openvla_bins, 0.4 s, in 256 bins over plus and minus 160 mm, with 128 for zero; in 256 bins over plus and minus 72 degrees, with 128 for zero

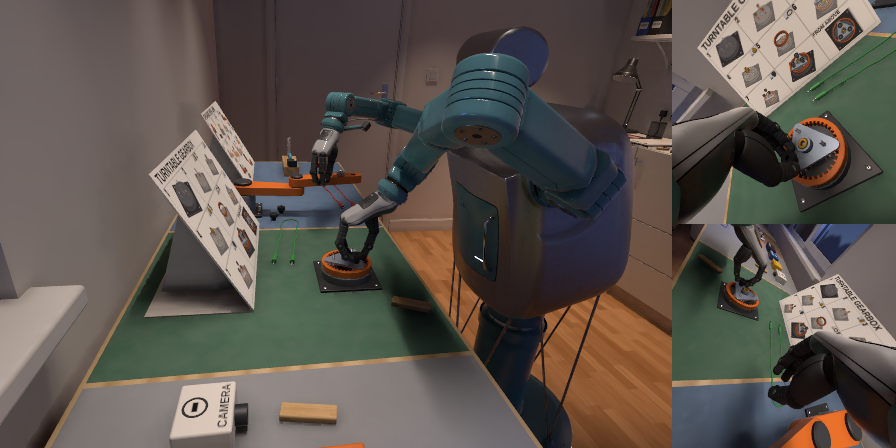R -33 -125 1097, -4 92 38, -49 31 -81, 17, tips 15 31 125, 24 62 125, 6 63 125. L 44 61 825, -4 92 38, 95 -8 29, 16, tips 16 -30 124, 24 -60 125, 7 -62 126. Base. Camera 440, 5 -92 -38

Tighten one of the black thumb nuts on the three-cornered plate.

128 128 128 128 128 128 45 128 128 128 128 128 128 128 128 128 129 128 128 125 198 157 4 128 128 128 128 128 128 128 128 128 128 128 128
